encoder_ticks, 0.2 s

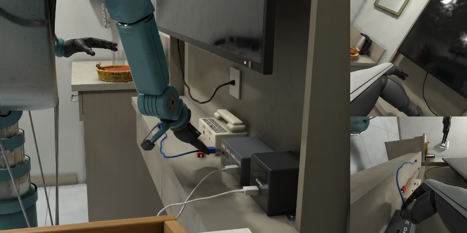R joints -50 96 -9 100 -111 -34 125, 371 -468 49, 67 -23 -71, 35 93 3, 5, tips 15 32 124, 16 58 125, 7 45 63. L joints -27 18 -4 139 42 -18 49, 379 137 227, 47 -86 -19, -88 -45 -11, 96, tips 15 12 123, 21 -106 124, 4 -106 125. Torso joints 292. Base. Camera -257 -1345 405, 51 82 -25, 85 -53 0
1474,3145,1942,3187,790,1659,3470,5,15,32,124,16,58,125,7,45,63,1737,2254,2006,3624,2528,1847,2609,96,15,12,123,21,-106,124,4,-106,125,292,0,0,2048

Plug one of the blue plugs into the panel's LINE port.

1304,3162,2091,3160,810,1635,3465,0,17,49,118,19,41,119,7,45,63,1737,2256,2005,3620,2529,1851,2608,96,15,12,123,21,-106,124,4,-106,125,294,0,0,2048
